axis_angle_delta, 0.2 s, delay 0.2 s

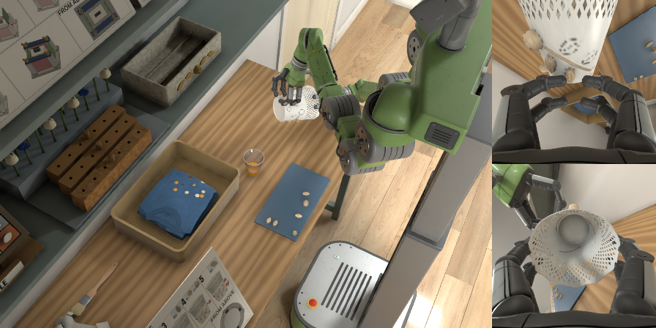R 437 -246 162, 57 81 14, 63 -32 -71, 112, tips 18 -64 147, 18 64 147, -18 64 147, -18 -62 147. L 500 -147 231, 20 27 -94, -80 60 0, 20, tips 19 18 131, 18 -18 130, -18 -18 131, -18 18 131. Base. Camera -22 1138 1606, 28 -55 -78, -87 -49 3

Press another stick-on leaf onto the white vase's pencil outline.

right position: 0.0 0.0 0.0; rotation: 0.80 -0.60 -0.07 0.2; gripper: 9.7; thumb: -0.1 2.7 0.3; index: 0.2 -4.0 0.1; middle: 0.2 -4.3 0.1; ring: 0.2 3.7 0.1
left position: 0.1 -0.1 0.2; index: 0.0 -0.1 0.0; middle: 0.0 0.0 0.0; ring: 0.0 0.0 0.0
base: 0.0 0.0 0.0
